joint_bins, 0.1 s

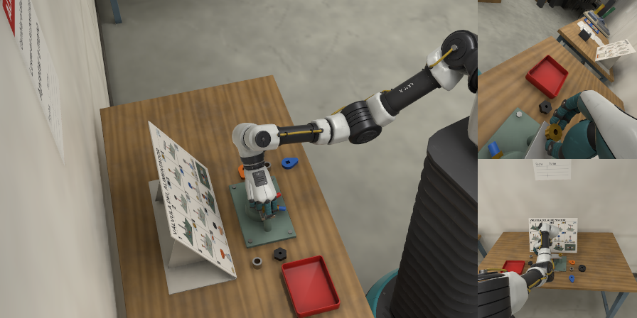R joints 38 20 67 54 -100 -78, 532 -293 112, 1 0 -100, 19 98 1, 21, tips 14 28 124, 23 64 125, 5 64 124, -10 42 57, -22 42 51. Torso joints 447. Base. Camera 1062 681 1562, -28 -61 -74, -88 48 -5

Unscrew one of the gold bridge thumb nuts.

116 129 147 121 144 162 75 128 125 128 128 131 128 128 131 128 128 128 129 128 128 128 128 128 128 128
